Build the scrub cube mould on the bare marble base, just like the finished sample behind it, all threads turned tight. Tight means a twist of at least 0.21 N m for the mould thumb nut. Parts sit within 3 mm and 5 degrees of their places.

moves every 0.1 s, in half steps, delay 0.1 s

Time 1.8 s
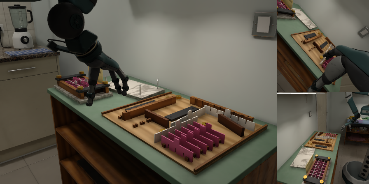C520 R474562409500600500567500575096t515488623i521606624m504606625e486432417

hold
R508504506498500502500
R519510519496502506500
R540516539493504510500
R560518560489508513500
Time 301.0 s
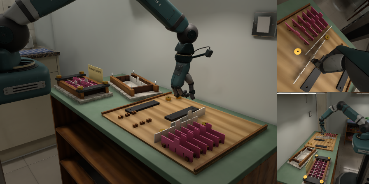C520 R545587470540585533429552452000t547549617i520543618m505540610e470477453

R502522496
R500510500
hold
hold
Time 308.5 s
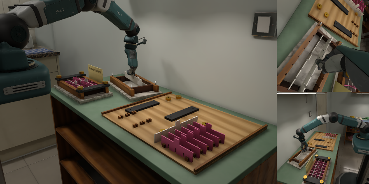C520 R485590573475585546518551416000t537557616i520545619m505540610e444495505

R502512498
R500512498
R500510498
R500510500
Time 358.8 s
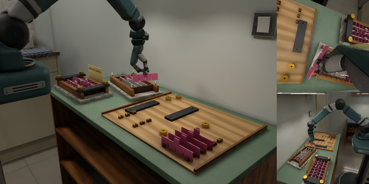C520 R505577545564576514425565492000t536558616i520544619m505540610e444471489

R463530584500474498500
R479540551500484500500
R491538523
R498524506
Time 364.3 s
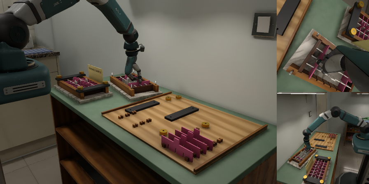C520 R500593559562575523427566481000t536558616i520545619m505540610e445483498

R500496504500502500500
R500500504
R498502504
R498504506
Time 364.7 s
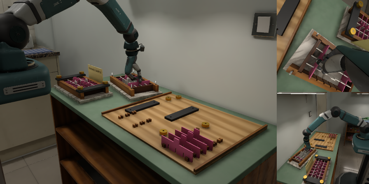C520 R500593559562575523427566482000t537558616i520544619m505540610e444483498

R500504506
R500504506
R502504506
R502506504
hold
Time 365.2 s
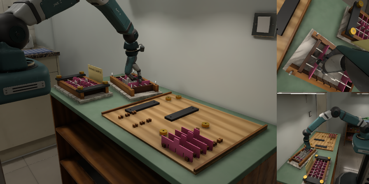C520 R500594559562575523427566482000t537558616i520544618m505540610e445484499

Rt495502500
R500504502
R498506502
R498506504
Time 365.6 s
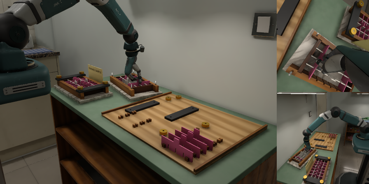C520 R500594559562575523427566482000t537557616i520543618m505540610e445484499

R498506504
R500510504
R500514504
R500500502
hold
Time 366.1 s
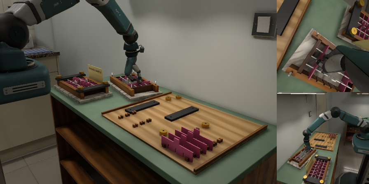C520 R499595559562575523427566482000t537557616i520543618m505540610e445484499

hold
hold
hold
hold
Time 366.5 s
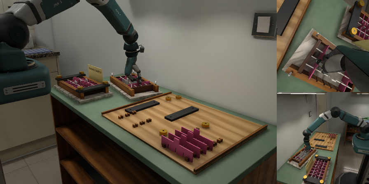C520 R500594559562575523427566482000t537558616i520544618m505540610e445484499

R496500504t503495502i500499500
Rt505492503i500499500
Rt505490504i500501500
Rt504491503i500501500
Rt505497500
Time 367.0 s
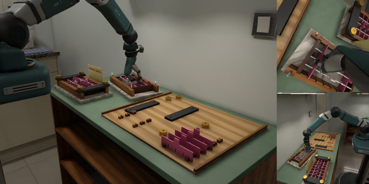C520 R499595560562575523427566482000t542551619i520543618m505540610e444484499

Rt502502498
hold
Rt500502499
hold
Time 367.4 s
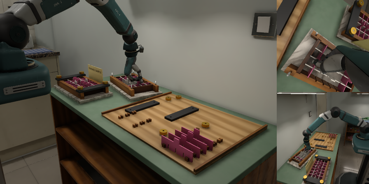C520 R499595560562575523427566482000t545549618i520544618m505540610e444484499

Rt500499500
hold
hold
R500482502t501500499
R502464500
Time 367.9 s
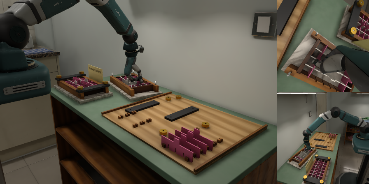C520 R499594560562575523427566482000t545549618i520544618m505540610e444484499

R507448482500506500500
R515446455500514502500
R529464420500522502500
R541486392500530502500
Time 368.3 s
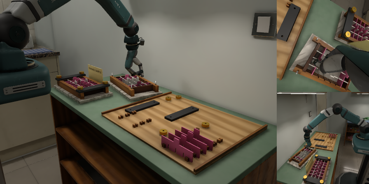C520 R502584551563575517425565489000t547549617i520544618m505540610e444474492

R545498381500534502500
R546500379498536502500
R546500377498536504500
R548500377500536502500
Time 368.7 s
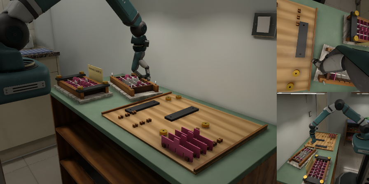C520 R512583525565576501424564507000t547549617i520544618m505540610e449468481

R548500377500536502500
R546498379500536502500
R546500379500536502500
R548500379500536502500
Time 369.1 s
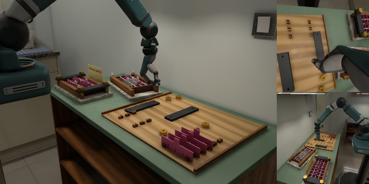C520 R521583499562577484428564527000t547549617i520544618m505540610e454465470

R548500377500536502500
R548500377500536502500
R548500377500536502500
R548500379500536502500
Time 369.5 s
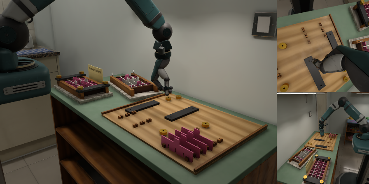C520 R530584476556578471435563542000t547549617i520544618m505540610e459465461

R548498379500536502500
R548498377500536502500
R550500377500534500500
R550500379500534500500
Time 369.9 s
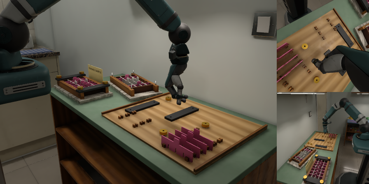C520 R541583447544578456449562559000t547549617i520544618m505540610e466469446

R545504387500532500500
R538512402500528500500
R524524435500518500500
R512532469500510500500
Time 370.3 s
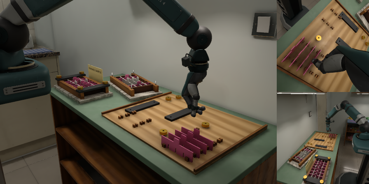C520 R548586427534579449461562568000t547549617i520544618m505540610e472476437

R504522492
R500508498
hold
hold
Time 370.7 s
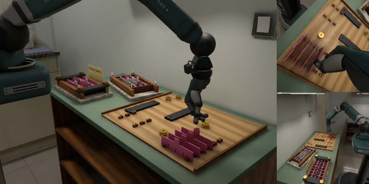C520 R548589425533579448462562569000t547549617i520544618m505540610e473479436

R500518502
R502536502
R502544500
R500540500
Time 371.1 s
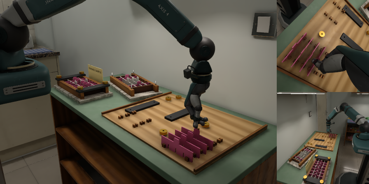C520 R549595426533579448462562569000t547549617i520544618m505540610e475482436

R496530500
R496520500
hold
hold
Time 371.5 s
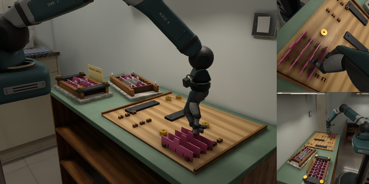C520 R548600426533579448462562569000t547549617i520544618m505540610e476485436

hold
Rt492509497
hold
Rt492508498
Rt493504499
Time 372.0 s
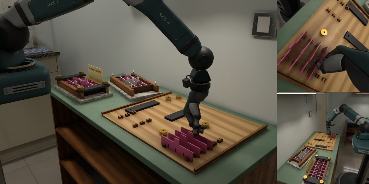C520 R548600426533579448462562569000t540556615i520544618m505540610e476484436

Rt493503500
Rt493503500
Rt493504500
hold
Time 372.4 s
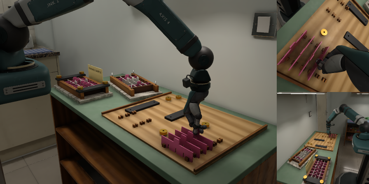C520 R548599426533579448462562569000t536558615i520545619m505540610e476484436

R498502498
Rt495503500
hold
hold
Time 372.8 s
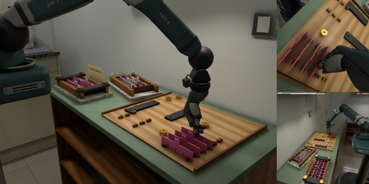C520 R548599425533579448462562569000t536558616i520545619m505540610e476484436

R500492500
R500480500
R500466500
R498458500
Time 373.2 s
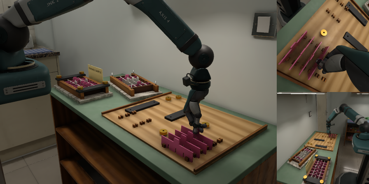C520 R548597425533579448462562569000t536559616i520546619m505540610e475482436

R498460500
R502464500
R500478500
hold
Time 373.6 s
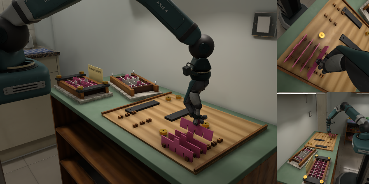C520 R548589425533579448462562569000t536559616i520547619m505540610e473478436

hold
hold
R500482502
R497462510500502500500
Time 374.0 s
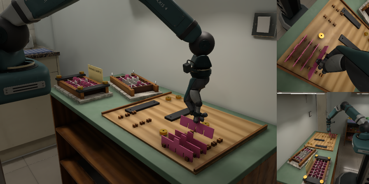C520 R548588425533579448462562569000t536559616i520547619m505540610e472477436

R486448535500512502500
R474448565502522502500
R464464592502530502500
R457486608502536502500
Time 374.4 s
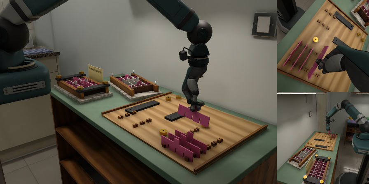C520 R544578435527579445469561573000t536559616i520547619m505540610e467470442

R455498617502540504500
R453500617500540504500
R453502617500540504500
R453500617500540502500
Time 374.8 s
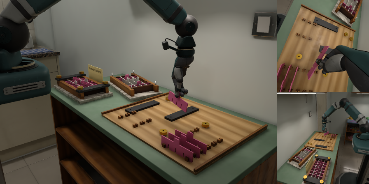C520 R534577458509580441490560579000t536559616i520547619m505540610e464468453

R455500617500540502500
R455500615500540502500
R455502615500540502500
R453502615498540502500
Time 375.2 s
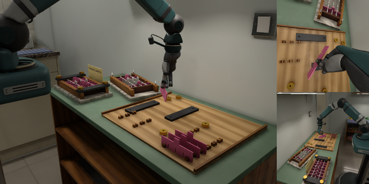C520 R523577483490580440512560579000t536559616i520547619m505540610e460468464

R453502615498540502500
R453500613498540502500
R453500613498540500500
R453500613498540500500
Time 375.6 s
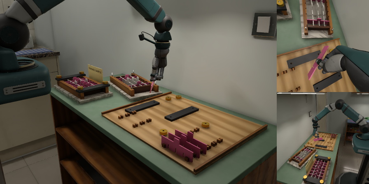C520 R513577507473578444533562571000t536559616i520547619m505540610e457472475

R455500613498540500500
R455500613498540500500
R453502613498540500500
R451502613496540500500
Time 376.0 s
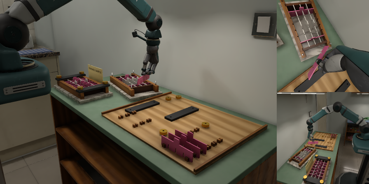C520 R502577532458577453551563558000t536559616i520547619m505540610e453478487

R453500613496540500500
R453500611496540498500
R453500611498542498500
R453504609496540498500
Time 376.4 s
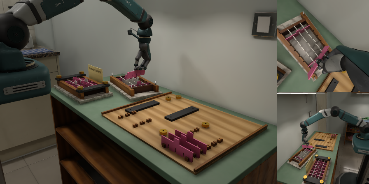C520 R492578556446576465566565539000t536559616i520547619m505540610e449488498

R458516598496536498500
R465530580498528498500
R479538549498518498500
R491538519500508500500
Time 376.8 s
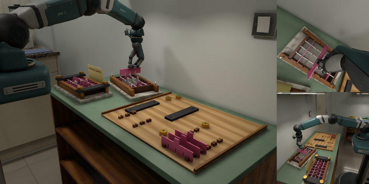C520 R483582575440576477573565521000t536559616i520547619m505540610e446505506

R498524504
hold
R502500500
hold
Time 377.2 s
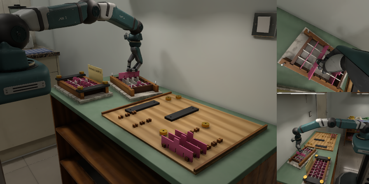C520 R482586577439576478574564520000t536559616i520547619m505540610e446507507

hold
hold
R500504500
R502508502500502500500
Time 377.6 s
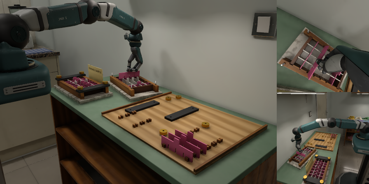C520 R483586577439576478574564520000t536559616i520547619m505540610e446507507

R504512502
R502512500
R502510500
R500512500
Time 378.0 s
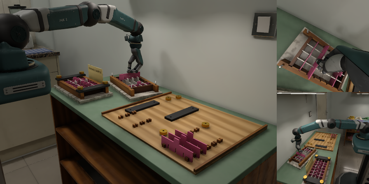C520 R483588577439576478574564519000t536559616i520546619m505540610e446510507

R498516502
R502500500500500500500
R500500498
hold
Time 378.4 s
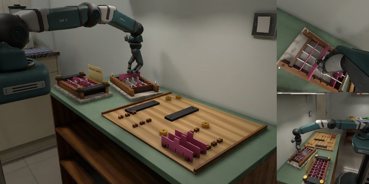C520 R483588577440577479574564520000t536558616i520545619m505540610e446509507

hold
hold
R500502500
hold
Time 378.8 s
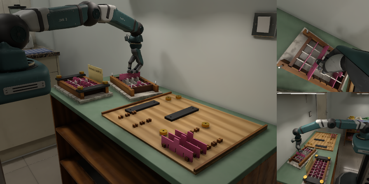C520 R483588577440577479574564520000t536558616i520545619m505540610e446509507

R498500498
R496498498
R496498498
R496500498
